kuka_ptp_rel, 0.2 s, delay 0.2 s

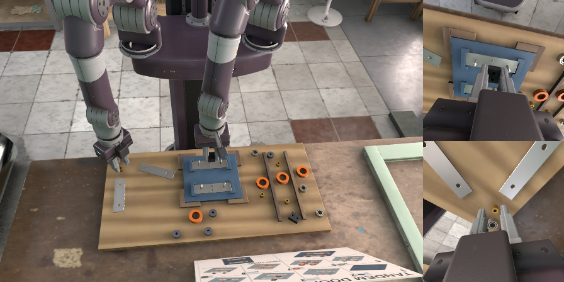R joints 16 32 33 110 3 4 -65, 348 -271 55, 0 1 -100, 72 -69 -1, 26. L joints -32 33 30 102 -1 16 -146, 355 3 79, 0 1 -100, -1 100 1, 21. Torso joints 775. Base. Camera 938 -75 899, -61 8 -79, 10 100 3

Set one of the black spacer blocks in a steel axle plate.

R: PTP_REL {A1 0.10, A2 -0.04, A3 0.09, A4 -0.06, A5 0.34, A6 0.01, A7 -0.44}
L: PTP_REL {A1 -0.09, A2 0.37, A3 0.14, A4 -0.22, A5 -0.11, A6 -0.28, A7 0.20}
L: GRIP(0.0)
